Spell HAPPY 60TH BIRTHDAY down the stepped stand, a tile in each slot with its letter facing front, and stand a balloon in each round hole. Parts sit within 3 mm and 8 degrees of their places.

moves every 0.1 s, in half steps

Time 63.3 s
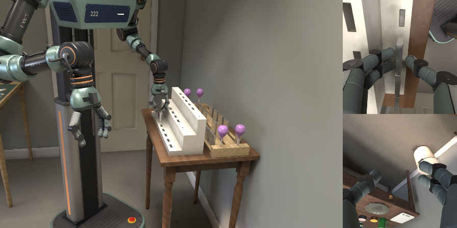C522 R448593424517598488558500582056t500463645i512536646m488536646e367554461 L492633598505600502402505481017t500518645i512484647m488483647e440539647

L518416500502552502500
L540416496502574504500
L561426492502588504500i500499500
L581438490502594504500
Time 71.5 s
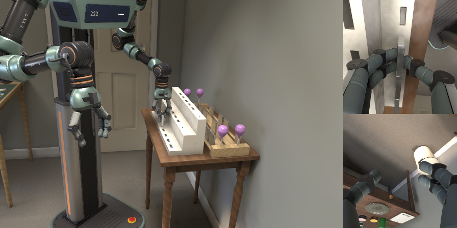C522 R448593424517598488558500582056t500463645i512536646m488536646e367554461 L496636585503600501403504477005t500512645i512490647m488490647e437550632

L500506500t500494498i500504499m500504499
L500512500t500501500i500501500m500501500
L498508502t500502500i500499500m500499500
L498502502t500503500i500497500m500497500
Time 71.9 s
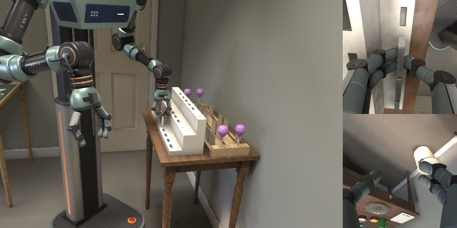C522 R448593424517598488558500582056t500463645i512536646m488536646e367554461 L496638585503600501403504477008t500514646i512489647m488489647e437550631

Lt500503500i500496500m500496500
L498498500t500503500i500496500m500496500
L498482500i500497500m500497500
L498460500500504500500t500502500i500496500m500496500
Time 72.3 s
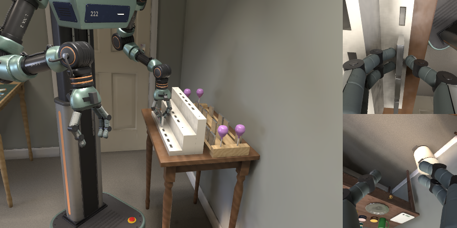C522 R448593424517598488558500582056t500463645i512536646m488536646e367554461 L495637585503600501403504477014t500517646i512485647m488485647e437550632

L504436504500526502500t500502500
L517420504500552504500
L539418508500574504500
L560426512500588502500
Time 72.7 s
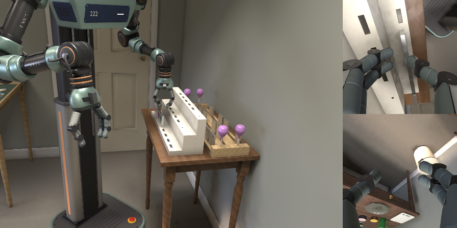C522 R448593424517598488558500582056t500463645i512536646m488536646e367554461 L499621585502600501401502512020t500519646i512482647m488482647e446545643

L576440514502592502500
L584448514502592504500
L590458515500592504500
L590470515498590502500
